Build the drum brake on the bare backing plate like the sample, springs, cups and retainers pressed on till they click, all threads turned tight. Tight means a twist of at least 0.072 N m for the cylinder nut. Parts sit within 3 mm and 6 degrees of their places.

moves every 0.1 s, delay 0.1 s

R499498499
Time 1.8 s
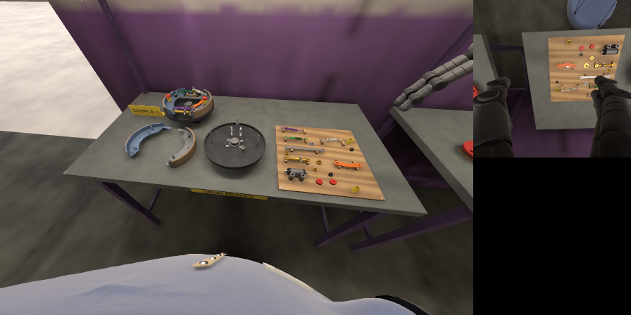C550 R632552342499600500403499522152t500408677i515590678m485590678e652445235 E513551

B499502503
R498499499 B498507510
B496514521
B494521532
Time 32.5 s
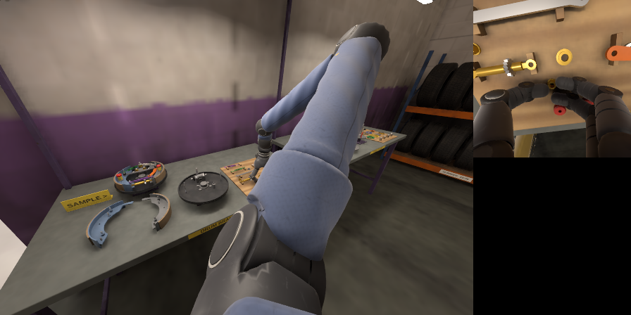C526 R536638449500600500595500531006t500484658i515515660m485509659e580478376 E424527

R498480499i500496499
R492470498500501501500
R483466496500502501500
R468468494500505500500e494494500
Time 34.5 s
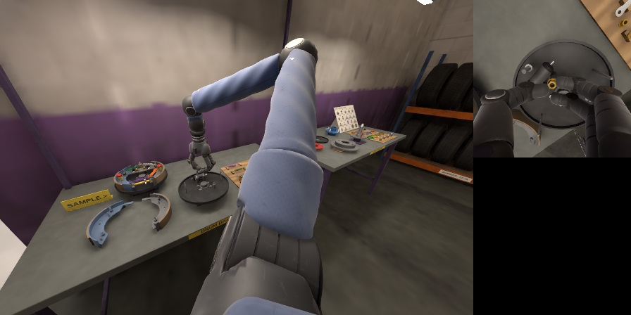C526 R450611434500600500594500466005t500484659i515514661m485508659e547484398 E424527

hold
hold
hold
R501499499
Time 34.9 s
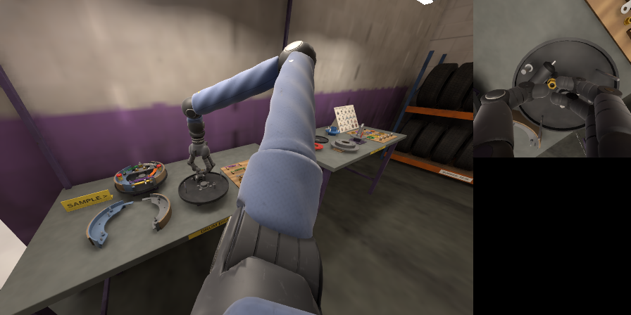C526 R450612434499600500594501467005t500484659i515514661m485508659e547484399 E424527

R502499499
hold
hold
hold
R502499498
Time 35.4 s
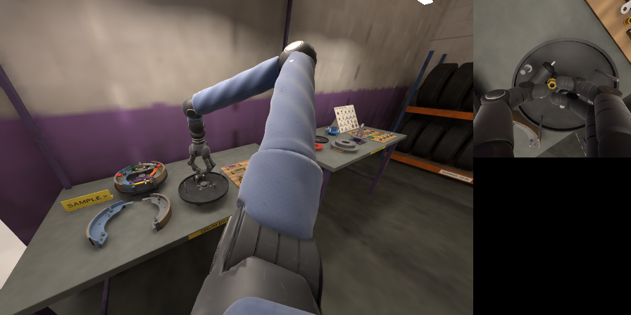C526 R450612434499600500594501467005t500484659i515514661m485508659e547484399 E424527

R503499497
R504499496
R504500495
R503501496
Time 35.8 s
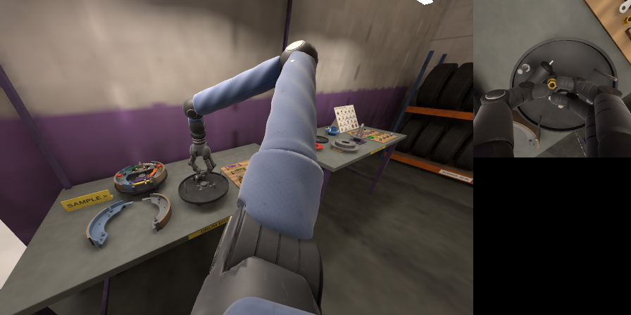C526 R451612433499600500594501467005t500484659i515514661m485508659e548484398 E424527

R501502497
R500503498
R500504499
R501504499
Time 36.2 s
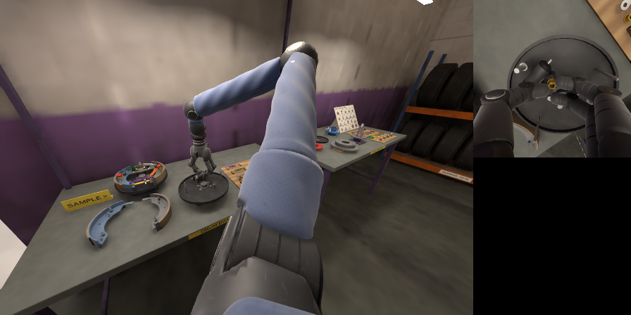C526 R452614433499600500594501467004t500484659i515513660m485508659e548485398 E424527

R501504499
R501502498
hold
hold
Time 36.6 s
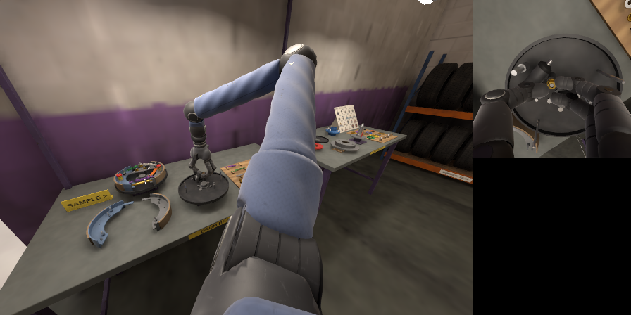C526 R452616432499600500594501467004t500484659i515512660m485508659e548486399 E424527

hold
Rt500502499i500498499
Rt500501500i500500501
Rt500498500i500502500m500502500
Rt500497500i500503500m500503500
Rt500496499i500504499m500505500
Rt500496500i500505500m500508501
Rt500499500i500503500m500507501
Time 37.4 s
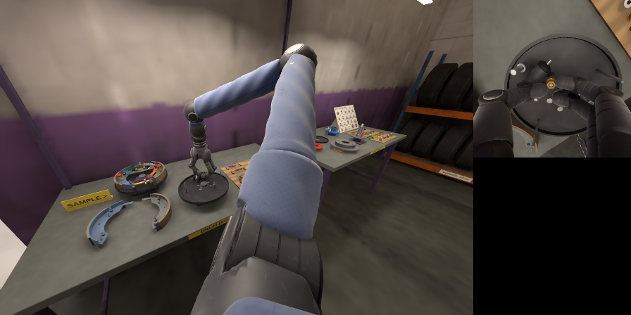C526 R452616432499600500594501467011t500480658i515516660m485512659e548486399 E424527

Ri500502500m500505501
hold
hold
R501494499m500501500
R500485499
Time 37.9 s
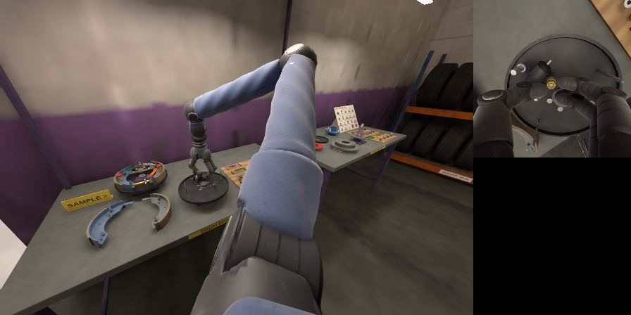C526 R452616432499600500594501467016t500480659i515519660m485518660e548486399 E424527

R504476500500503500500
R512472503499509500500
R523478507499517499500
R532488510499527498500
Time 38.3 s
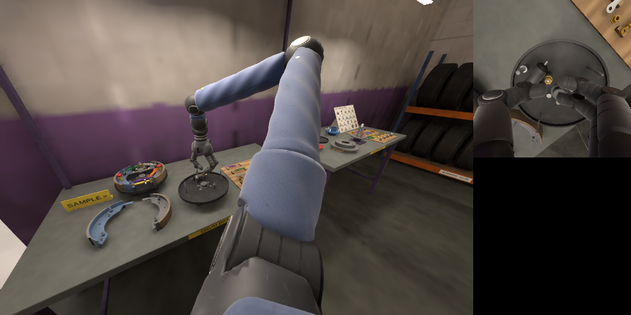C526 R455606434499600499591500458016t500480659i515519660m485518660e551482396 E424527

R535497512499534498500
R533499512498537498500
R531499510498538498500
R529498509498538498500
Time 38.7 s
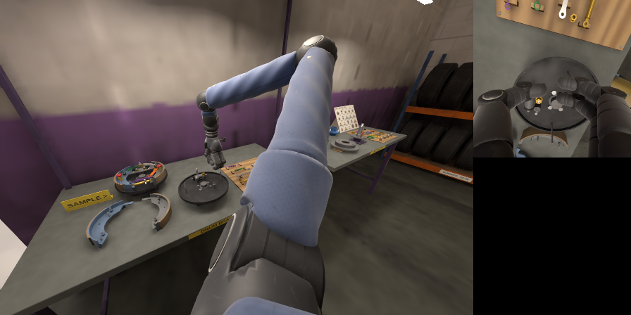C526 R469605439501600496559497419016t500480659i515519660m485518660e559482392 E424527

R529499509498538498500
R528501509498538499500
R527505509498538499500
R527508509498538500500
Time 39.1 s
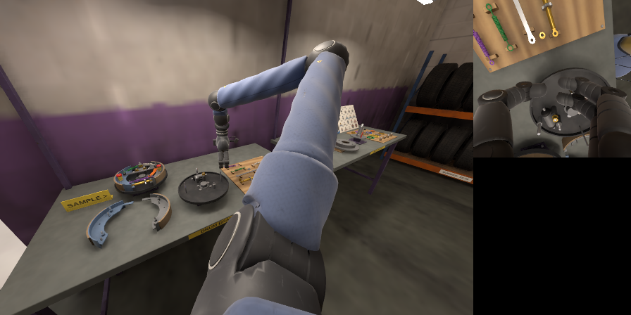C526 R482607444499600492499492400016t500480659i515519660m485518660e569487390 E424527

R526511508498538500500
R525514507498538500500
R523518507498537501500
R521522506499535501500
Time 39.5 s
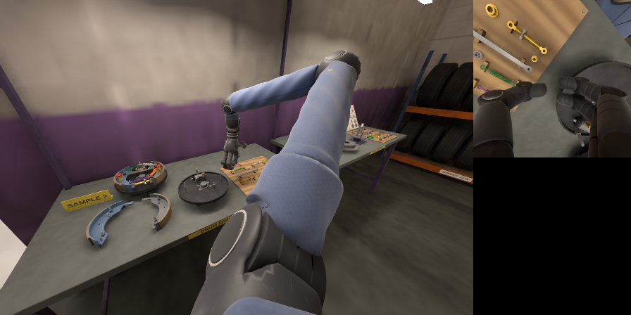C526 R492614448493599490445488417016t500480659i515519660m485518660e579494388 E424527

R519523505499531501500
R515523504499526501500
R512521503500520501500
R507518501500512501500
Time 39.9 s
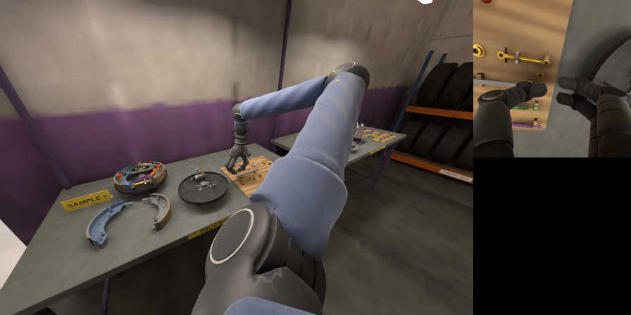C526 R498623450489599491419486443016t500480659i515519660m485518660e584499387 E424527

R503512499500506500500
R501505499
hold
hold
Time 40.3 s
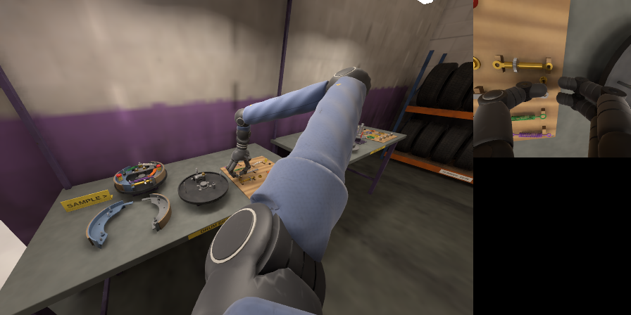C526 R500628450488599492415486449016t500480659i515519660m485518660e587502387 E424527

hold
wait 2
R498498499
hold
hold
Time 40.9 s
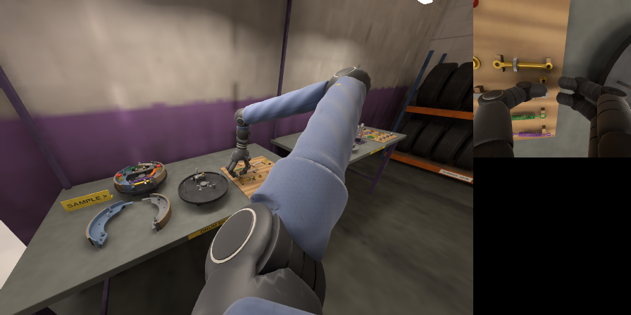C526 R499627451488599492415486449016t500480659i515519660m485518660e586502387 E424527

hold
R498504499
R496509498
R496512498
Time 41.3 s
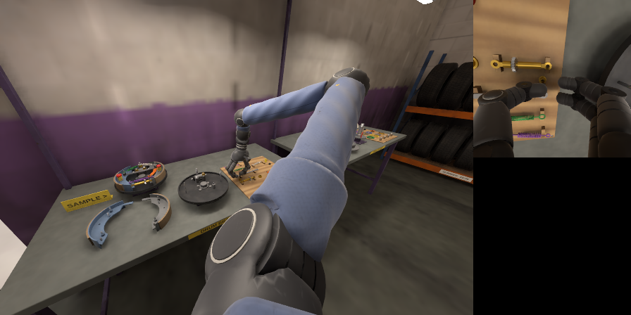C526 R499629451488599492415486449016t500480659i515519660m485518660e586503388 E424527

R498511499
R500509499
R500505499
R500502499
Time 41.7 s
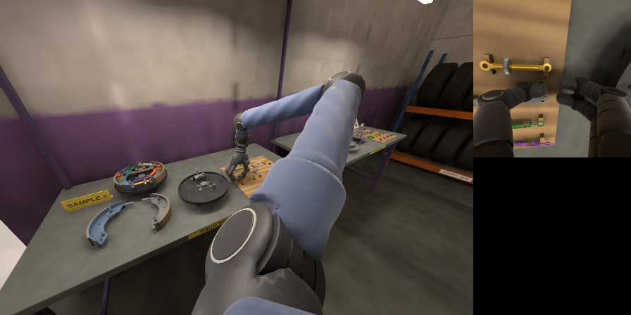C526 R498634450488599492415486449016t500480659i515519660m485518660e585505389 E424527

R500500499
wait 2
R500499499
R500500499
hold
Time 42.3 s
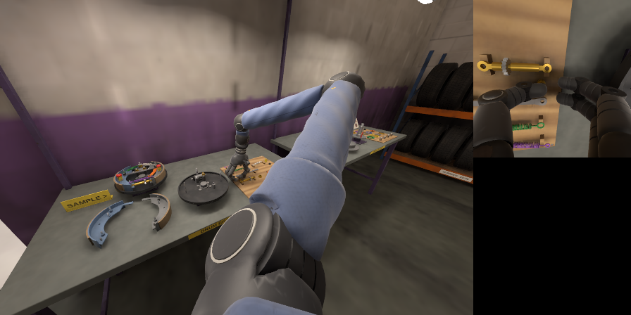C526 R498635450488599492415486449016t500480659i515519660m485518660e585505390 E424527

R500501498
hold
R500500499
Rt500499501
hold
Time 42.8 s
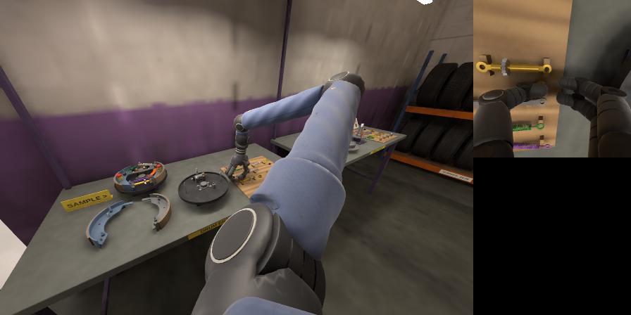C526 R498635450488599492415486449015t500481658i515519660m485518660e585505390 E424527

hold
Rt500498502
R499499498
R498500497
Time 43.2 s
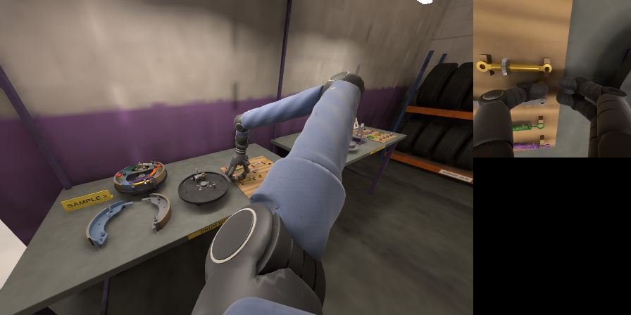C526 R498635450488599492415486449015t500481658i515519660m485518660e585505390 E424527

R497500496
R496500495
R496500495
R497500495t500498501
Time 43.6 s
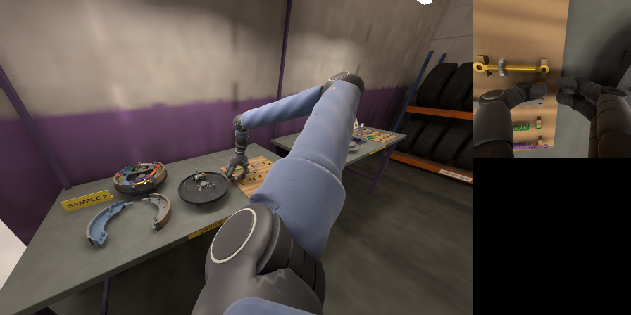C526 R497635449489599492415486449016t500480658i515519660m485518660e585505390 E424527

R497500495
R496500495t500498502
R496500496
R498500497
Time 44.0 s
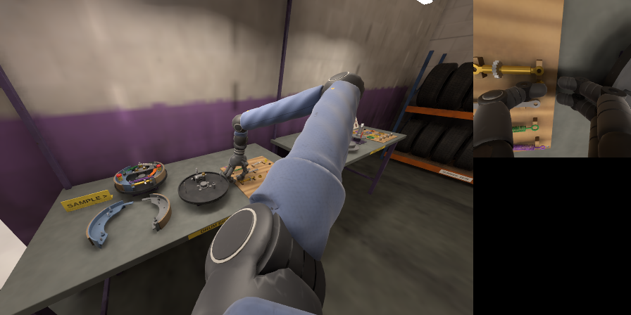C526 R496635448489599492415486449016t500480658i515519660m485518660e585505390 E424527

hold
hold
hold
R500496499t500496502i500502500m500502500
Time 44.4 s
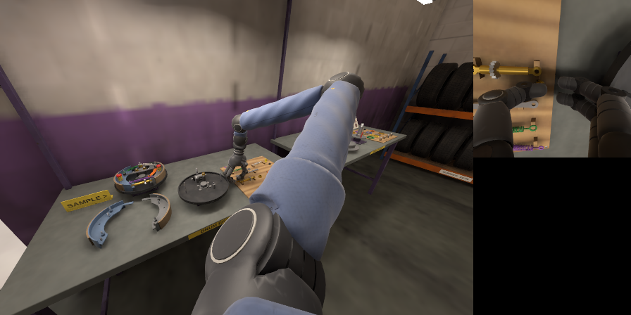C526 R495635447489599492415486449016t500480659i515519660m485518660e585505390 E424527

R500492500500501500500
R503490503501503499500t500497500
R505489505502505497500t500500499
R505491505503510494500t500501498
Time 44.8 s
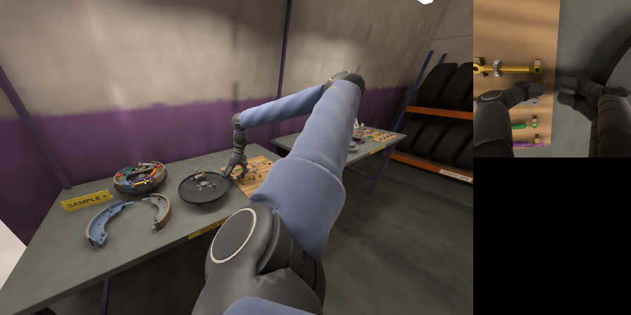C526 R496632448490599494413488452021t500476660i515520660m485520660e585504389 E424527

R503493504504514492500
R503493504503512493500
R504492504502507495500t500501500
hold
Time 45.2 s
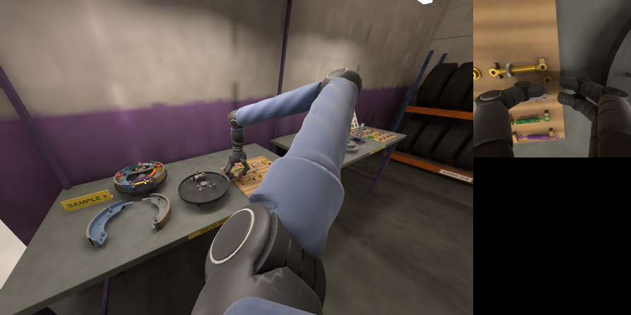C526 R498629451499600499406498467021t500477658i515520660m485520660e582502391 E424527

R501497500
R500498499500501500500
hold
R500499499500500500500
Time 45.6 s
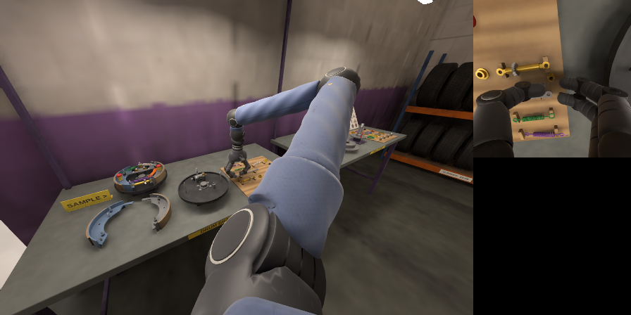C526 R499629451500600499405500468020t500478658i515520660m485520660e581502391 E424527

R500500499
R501506500
R502513501
R502516501
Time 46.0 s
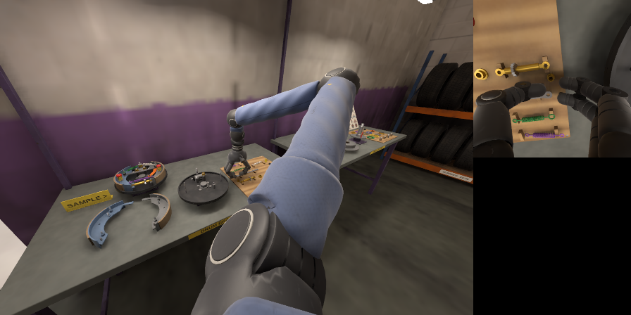C526 R499630452500600499405500468020t500478658i515520660m485520660e581503391 E424527

R501515499
R500511499
R500508499
R500505499
